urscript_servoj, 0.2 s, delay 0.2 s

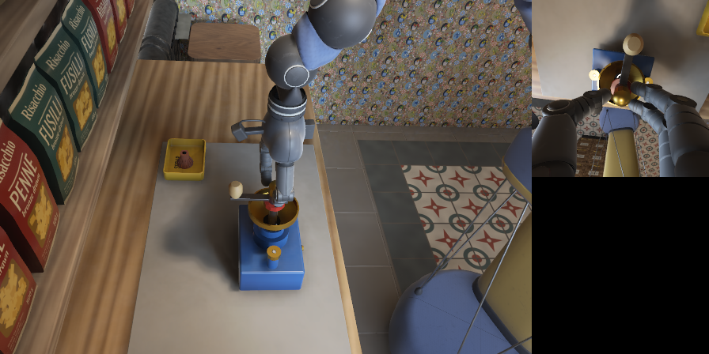R joints 140 17 -147 101 -44 39 -90, 793 -154 238, 0 0 -100, -23 -97 0, 28, tips 0 -26 176, 15 25 178, -15 25 178. Torso joints 591. Camera 1049 344 843, -29 -63 -72, -93 36 7
servoj([2.4379, 0.2910, -2.5576, 1.7697, -0.7696, 0.6833, -1.5654])
rq_move(208)
set_thumb([0.000, -0.026, 0.176])
set_index([0.015, 0.025, 0.178])
set_middle([-0.015, 0.025, 0.178])
set_torso([0.591])

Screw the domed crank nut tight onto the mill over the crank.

servoj([2.4420, 0.2908, -2.5610, 1.7760, -0.7625, 0.6801, -2.3590])
rq_move(222)
set_thumb([0.000, -0.021, 0.176])
set_index([0.015, 0.020, 0.178])
set_middle([-0.015, 0.021, 0.178])
